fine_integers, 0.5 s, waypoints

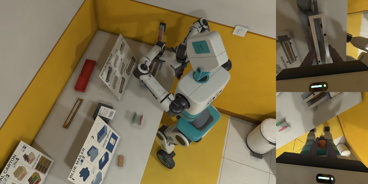R 225 -10 298, -9 -5 -99, -15 -99 6, 29. L 453 -37 119, 1 0 -100, -88 -47 0, 57. Base. Camera -275 925 1788, 34 -36 -87, -68 -73 4
22481,-975,29815,30732,-2294,-1275,2858,45287,-3692,11852,-26922,16154,-90,5726,0,0,0

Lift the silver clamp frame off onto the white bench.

22500,-981,29828,30729,-2294,-1268,18,37428,-6240,5935,-26991,16068,68,4728,-2,2,4
